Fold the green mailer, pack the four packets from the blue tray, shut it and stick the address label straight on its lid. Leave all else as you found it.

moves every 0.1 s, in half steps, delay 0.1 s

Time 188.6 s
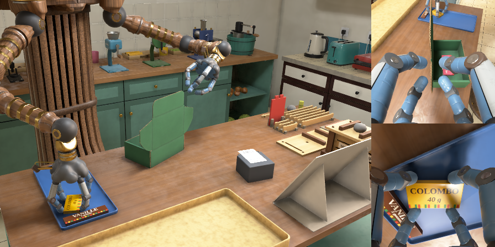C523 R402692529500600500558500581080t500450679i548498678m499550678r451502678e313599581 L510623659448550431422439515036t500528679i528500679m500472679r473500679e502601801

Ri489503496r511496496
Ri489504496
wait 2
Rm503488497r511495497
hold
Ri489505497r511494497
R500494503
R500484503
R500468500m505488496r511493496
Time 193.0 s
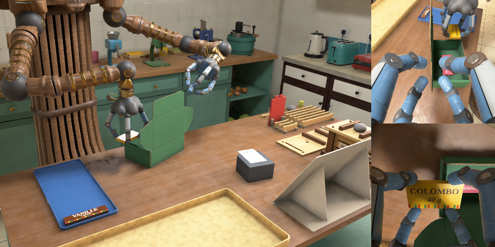C523 R442663614499600500599501514079t500450678i548499678m499549678r451500678e341603584 L510623659448550431422439515036t500528679i528500679m500472679r473500679e502601801

R569502572e589502527
R573506568e590502531
R572516561e588504537
R562542548e566514538
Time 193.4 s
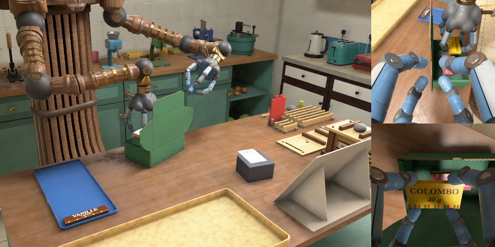C523 R459665629499600500599501513079t500450678i548499678m499549678r451500678e360603590 L510623659448550431422439515036t500528679i528500679m500472679r473500679e502601801

R545566534e545526537
R523574517e521532527
R504566504e503530517
R494550497
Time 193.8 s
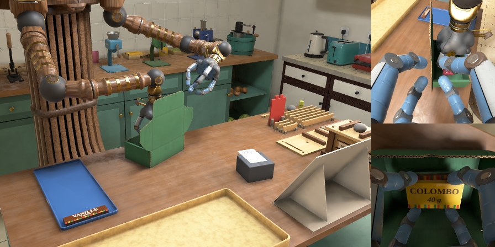C523 R468680636499600500599501513079t500450678i548499678m499549678r451500678e370609598 L510623659448550431422439515036t500528679i528500679m500472679r473500679e502601801

R494534497
R497516500
hold
hold
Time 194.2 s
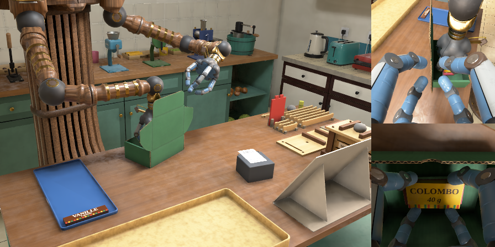C523 R467685636500600500599500513079t500450678i548499678m499549678r451500678e369612599 L510623659448550431422439515036t500528679i528500679m500472679r473500679e502600801

hold
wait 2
R496500499
hold
hold
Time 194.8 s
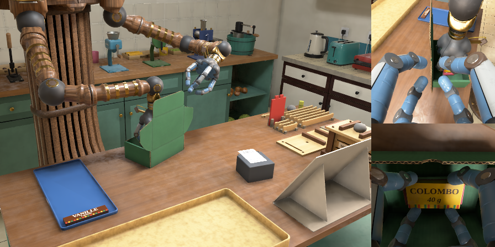C523 R467685636500600500599500513079t500450678i548499678m499549678r451501678e369612599 L510623659448550431422439515036t500528679i528500679m500472679r473500679e502600801

hold
Rt500505499i495504499m504494499r506496499
Rt500501500i499500500m500499500r501500500
Rt500499500i501500500m500501500r499500500
Rt500498500i502500500m501502500r498499500
Rt500498500i502501500m501502500r498499500
Rt500497500i503501500m501503500r497499500
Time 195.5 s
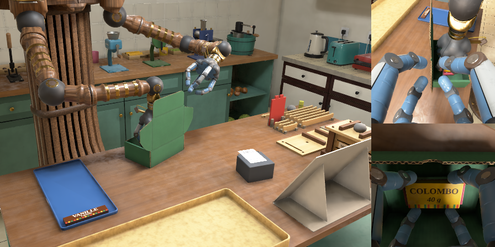C523 R467685636500600500599500513083t500448679i550498678m498551678r449502679e369612599 L510623659448550431422439515036t500528679i528500679m500472679r473500679e502600801

Rt500494500i508502500m501506500r493499500
Ri507501500r494499500
Rt500497500m501504500
hold
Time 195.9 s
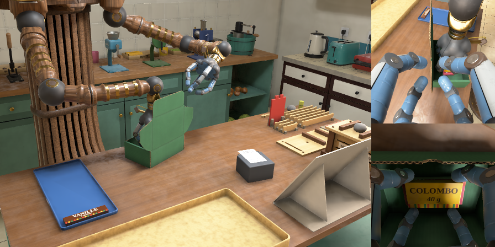C523 R467685636500600500599500513096t500442679i557500678m499557678r442500679e369612599 L510623659448550431422439515036t500528679i528500679m500472679r473500679e502600801

hold
hold
R494476497
R492434497
R479408490e494460475
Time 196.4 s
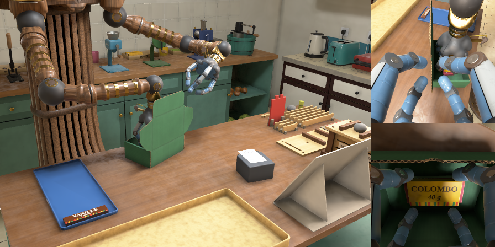C523 R467682635500600500599500514096t500442679i558500678m499558678r442500679e369611598 L510623659448550431422439515036t500528679i528500679m500472679r473500679e502601801

R458408477
R439428462
R427450449
R422468439500502503500e425488467
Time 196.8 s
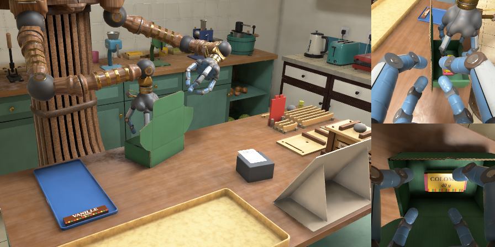C523 R457664629501600500599499514096t500442679i558500678m500558678r442500679e362605591 L510623659448550431422439515036t500528679i528500679m500472679r473500679e502601801

R421482432500504503500e422490470
R422490428500506503500e419496476
R427494423501508501500e419498481
R430494421500510500500e421496486
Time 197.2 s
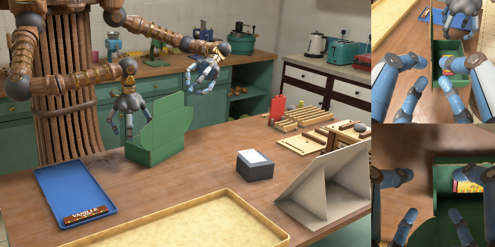C523 R439660612500600500600500509096t500442679i558500678m499558678r442500679e339603584 L510623659448550431422439515036t500528679i528500679m500472679r473500679e502601801

R432498418499512501500e425496490
R437500416500514503500e434494493
R439500416501514501500e436494496
R441498415500514500500e441494497
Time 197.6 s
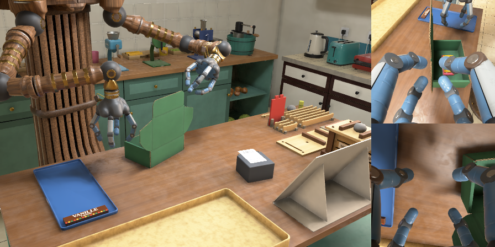C523 R427660596500600500600500501096t500442679i558500678m499558678r442500679e326603582 L510623659448550431422439515036t500528679i528500679m500472679r473500679e502601801

R444498412499512501500e448492498
R449500409499512501500e456490498
R458502407499512501500e467488498
R466502404499510501500e482486496
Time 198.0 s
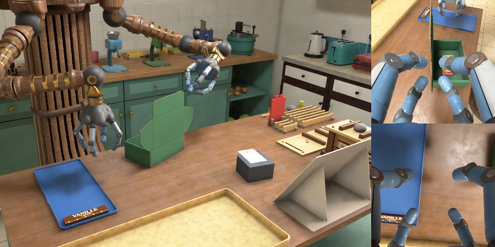C523 R416661576500600501600500491096t500442679i558500678m499558678r442500679e313601582 L510623659448550431422439515036t500528679i528500679m500472679r473500679e502601801

R475502401497508500500e494484494
R485506400499508499500e507484493
R490506400499508499500
R497506398497508500500
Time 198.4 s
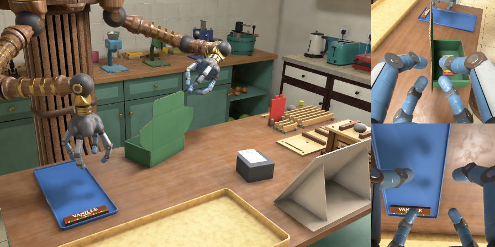C523 R411662554500600501599500485096t500442679i558500678m499558678r442500679e310598581 L510623659448550431422439515036t500528679i528500679m500472679r473500679e502600801

R505506400497508500500
R510508400497506500500
R516508400497504500500e566474490
R517506410497504500500e571472492
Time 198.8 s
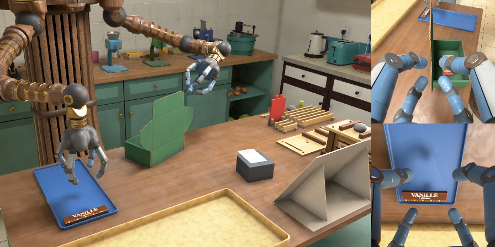C523 R413664528499600502598501480096t500442679i558500678m500558678r442500679e321593578 L510623659448550431422439515036t500528679i528500679m500472679r473500679e502600801

R519504425496504499500e566478496
R516504445
R511500460
R507500479
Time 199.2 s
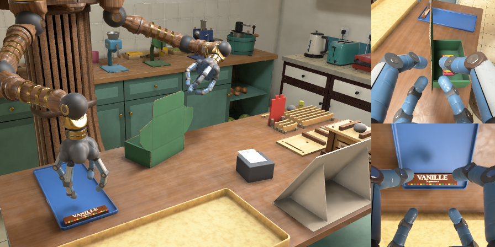C523 R416666515500600501598500478096t500442679i558500678m499558678r442500679e331589578 L510623659448550431422439515036t500528679i528500679m500472679r473500679e502600801

R503500494
hold
hold
hold
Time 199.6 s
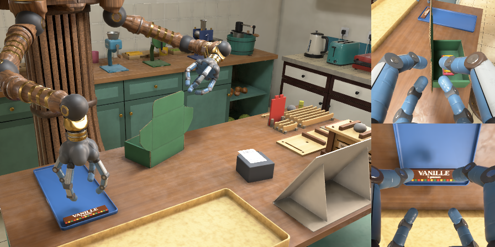C523 R417666513500600500598500478096t500442679i558500678m499558678r442500679e334588578 L510623659448550431422439515036t500528679i528500679m500472679r473500679e502600802

hold
R500498503
R501498504
hold
hold
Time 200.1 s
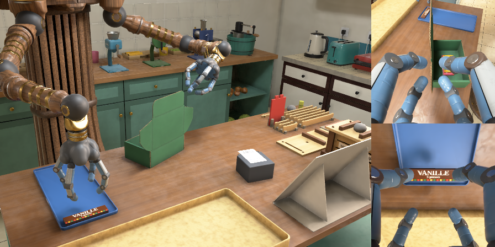C523 R417666514500600500598500478096t500442679i558500678m499558678r442500679e334589578 L510623659448550431422439515036t500528679i528500679m500472679r473500679e502601802

hold
R499518501t500505500i495500500m501495500r505500500
R500538500t500511500i490500500m501490500r511500500
R501548501t500511500i489500500m500489500r512500500
R500546500t500501500i498500500m500498500r502500500
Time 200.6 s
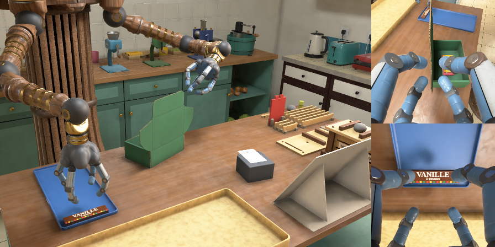C523 R417671513500600500598500478082t500450679i552500678m500551678r449500679e336592579 L510623659448550431422439515036t500528679i528500679m500472679r473500679e502600802

R499546501t500504499i493500499m500493499r507500499
R499544501t500503500i496500500m500497500r503500500
R499544501t500503499i497500499r504500499e525514509
R497544503t500506499i492500498m500492498r509500498e525512509
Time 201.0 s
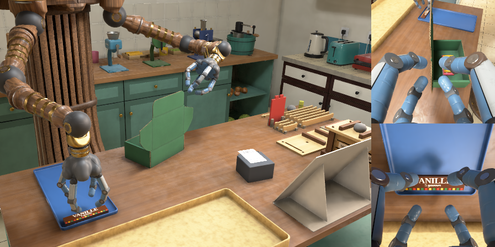C523 R418681513500600500598500478072t500454678i546500678m500546678r455500678e338595580 L510623659448550431422439515036t500528679i528500679m500472679r473500679e502600802

R499534501t500500501i500501500m500500501r501500500
R499524504t500503500i496500500m500496499r504500499
R494512508t500498501i503500502m500503502r496500502
R490502516
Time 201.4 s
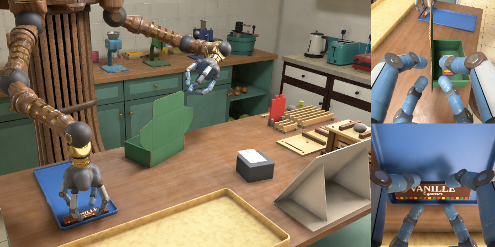C523 R418689514500600500598500478066t500457678i542500678m500542678r459500677e340599582 L510623659448550431422439515036t500528679i528500679m500472679r473500679e502600802

R487500518m500503501
R486502520m500501500
R489500520
R490500516
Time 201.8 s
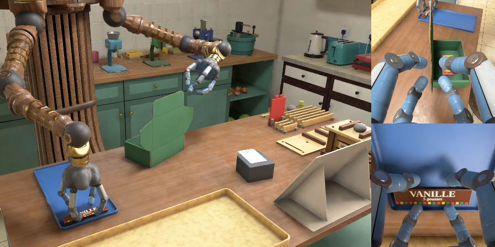C523 R416690517500600500598500478069t500455679i544500679m500544679r456500679e335600582 L510623659448550431422439515036t500528679i528500679m500472679r473500679e502600802

R493500510r499499500
hold
R500500500
R503500494
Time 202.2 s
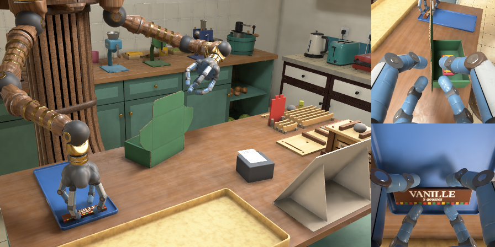C523 R414690519500600500598500478069t500455679i544500679m500544679r456500679e332601582 L510623659448550431422439515036t500528679i528500679m500472679r473500679e502600801

R503502494r499499500
R503504497
R500506500r500501500
R499506501r500501500
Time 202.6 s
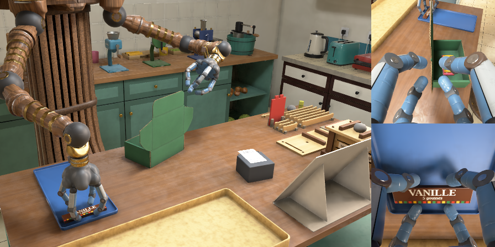C523 R415691517500600500598500478069t500455679i544500679m500544679r455499679e335601582 L510623659448550431422439515036t500528679i528500679m500472679r473500679e502600801

hold
R499500501
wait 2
Rt500505500i495500500m500495500r505500500
hold
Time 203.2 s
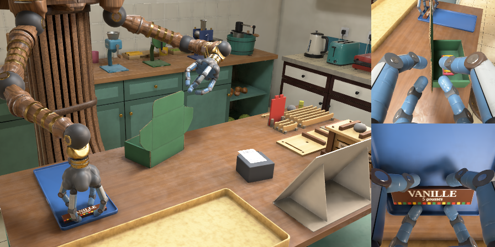C523 R415692517500600500598500478069t500455679i544500679m500544679r455500679e335601582 L510623659448550431422439515036t500528679i528500679m500472679r473500679e502600801

Rt500505500i495500500m500495500r505500500
Rt500505500i495500500m500495500r505500500
Rt500505500i495500500m500495500r505500500
Rt500505500i495500500m500495500r505500500
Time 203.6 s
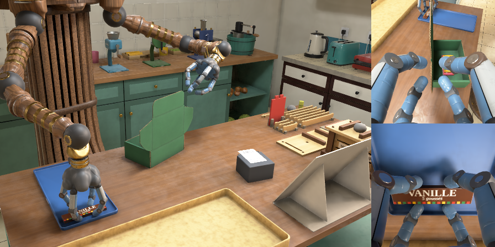C523 R415692517500600500598500478058t500462679i539500679m500539679r460500679e335601582 L510623659448550431422439515036t500528679i528500679m500472679r473500679e502600801

Rt500501500i499500500m500499500r501500500
Rt500504498i494500497m500493497r507500497
Rt500508496i488500495m500488495r512499495
Rt500510495i485501493m501485493r515499493
Ri487502495m502487495r514498494
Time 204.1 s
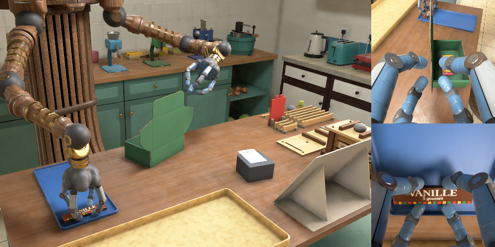C523 R415692517500600500598500478050t500465678i535499678m499535678r464501678e335601582 L510623659448550431422439515036t500528679i528500679m500472679r473500679e502600801

Ri489504496r513497495
Rt500508497m503489496r513496495
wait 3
Ri489505496m504489496r513495495
hold
R499492501
R499484501i489506495r513494495
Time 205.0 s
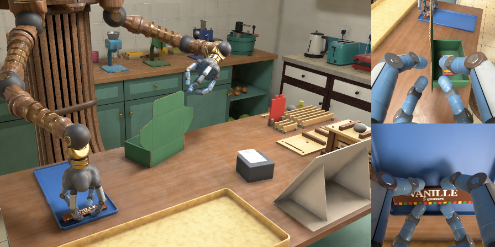C523 R415692517500600500598500478048t500466678i534498678m498534678r465502678e335601582 L510623659448550431422439515036t500528679i528500679m500472679r473500679e502600801

R499468501
R497452503e497474489
R497438503m505489495r513493495
R499426501
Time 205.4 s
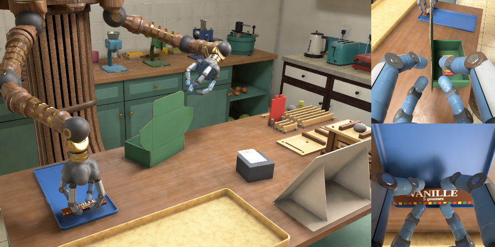C523 R415684517500600500598500478048t500466678i533499678m498534678r465501678e333599581 L510623659448550431422439515036t500528679i528500679m500472679r473500679e502600802

R499438501
R499468501
hold
Ri490507496m506489496r513493495
